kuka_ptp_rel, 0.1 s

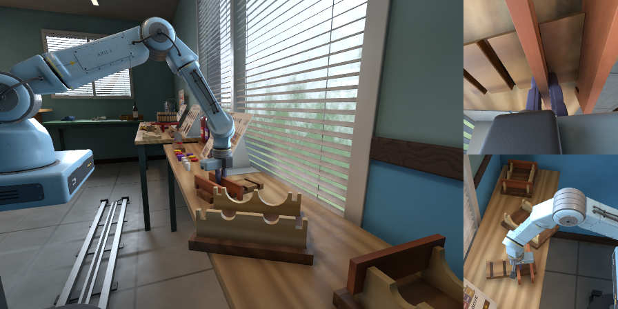R joints -10 59 -13 93 14 34 48, 612 11 759, 0 0 -100, -96 -28 0, 11. Torso joints 530. Camera 376 -738 1025, 33 92 -21, 94 -34 0

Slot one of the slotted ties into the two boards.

PTP_REL {A1 -0.12, A2 -0.56, A3 -0.17, A4 0.22, A5 -0.20, A6 0.42, A7 -0.05}
GRIP(0.0)
